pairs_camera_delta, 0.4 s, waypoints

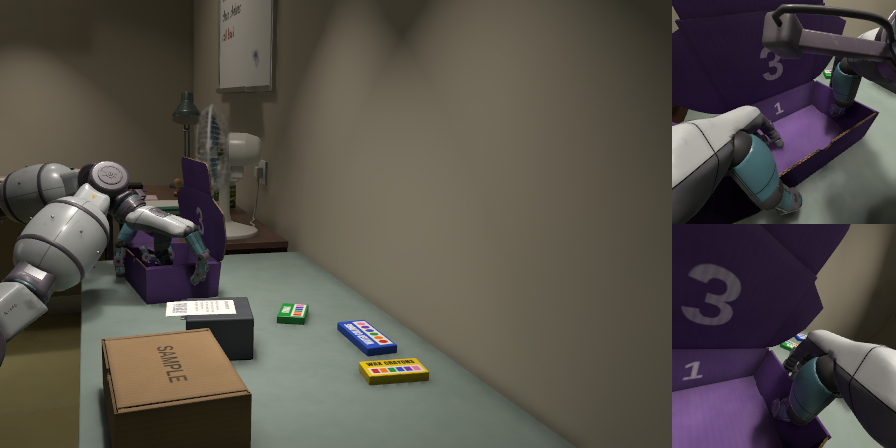R -321 110 1337, 22 96 16, 93 -16 -32, 37, tips 22 29 154, 30 87 155, 6 86 154. L -453 111 1469, -1 97 -24, -95 -8 -29, 52, tips 21 -8 153, 24 -107 154, 8 -54 91. Base. Camera 416, 4 -98 -18

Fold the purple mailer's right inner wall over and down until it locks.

R: position x=+3 y=-13 z=+2 rotation rx=-6.2 ry=-7.2 rz=-9.8 grip=-15 thumb thumb_x=-1 thumb_y=+3 thumb_z=-1 index index_x=+0 index_y=+0 index_z=+0 middle middle_x=+0 middle_y=+0 middle_z=+0 | L: position x=-3 y=+15 z=+1 rotation rx=-0.8 ry=-0.5 rz=+3.1 grip=-2 thumb thumb_x=+0 thumb_y=-2 thumb_z=+0 index index_x=-2 index_y=+1 index_z=+0 middle middle_x=+0 middle_y=+0 middle_z=+0 | base forward=+0 left=+0 turn_left=+0.0
